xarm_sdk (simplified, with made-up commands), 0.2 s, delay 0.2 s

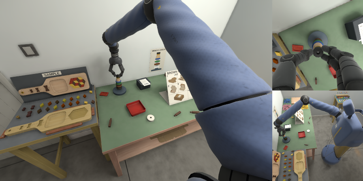R 1001 -113 199, 0 0 -100, -38 -93 0, 23, tips 0 -24 176, 15 21 178, -15 22 178. Base. Head -17 39. Camera 141 -29 700, 74 -23 -63, -30 -95 0
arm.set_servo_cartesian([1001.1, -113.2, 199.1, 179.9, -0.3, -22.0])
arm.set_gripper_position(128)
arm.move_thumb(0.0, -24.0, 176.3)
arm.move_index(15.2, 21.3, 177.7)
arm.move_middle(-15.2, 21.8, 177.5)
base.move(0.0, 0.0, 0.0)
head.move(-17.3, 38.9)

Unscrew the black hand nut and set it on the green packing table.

arm.set_servo_cartesian([999.5, -113.2, 197.5, 179.7, -0.2, 22.7])
arm.set_gripper_position(45)
arm.move_thumb(0.0, -11.5, 171.7)
arm.move_index(15.2, 12.9, 175.2)
arm.move_middle(-15.2, 14.6, 175.6)
head.move(-17.3, 38.8)
